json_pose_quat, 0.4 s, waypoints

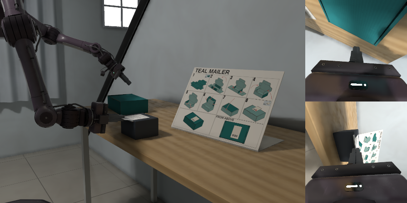R 417 -486 81, 98 14 -16, 16 1 99, 0. L 706 72 154, 57 -41 -71, 6 89 -46, 0. Base. Camera 8 -1479 329, 48 86 -17, 87 -49 0
{"right": {"position": [0.417, -0.486, 0.081], "rotation": [0.423, 0.500, 0.573, 0.492], "gripper": 0.000}, "left": {"position": [0.706, 0.072, 0.154], "rotation": [0.298, -0.042, 0.925, -0.233], "gripper": 0.000}, "base": [0.000, 0.000, 0.000]}

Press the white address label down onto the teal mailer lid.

{"right": {"position": [0.416, -0.487, 0.130], "rotation": [0.420, 0.504, 0.576, 0.488]}, "left": {"position": [0.705, 0.072, 0.153], "rotation": [0.298, -0.041, 0.925, -0.232]}}
